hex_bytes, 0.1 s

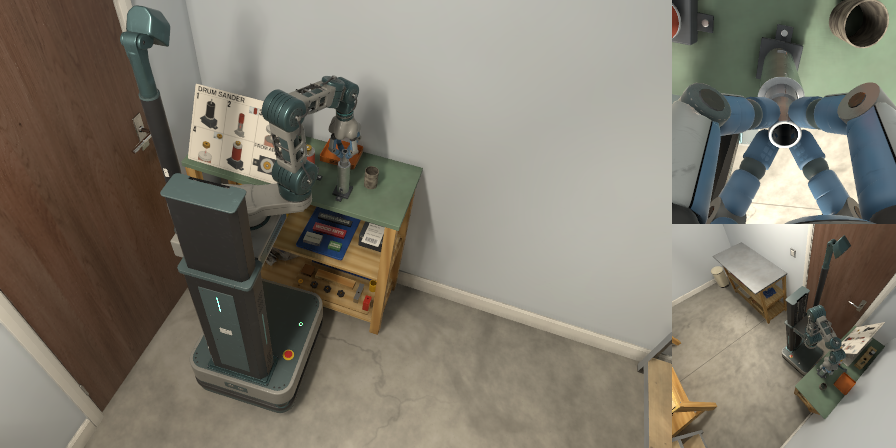R 64 1244 1411, 4 100 1, 58 -1 -81, 17, tips 0 -18 156, 18 0 156, 0 18 156, -18 0 156. Base. Camera 1449, 2 76 65, 100 -3 0

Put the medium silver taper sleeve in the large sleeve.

7FB7FF83B800800800FC98007F280D80080080080080080080D7F37F3800800800
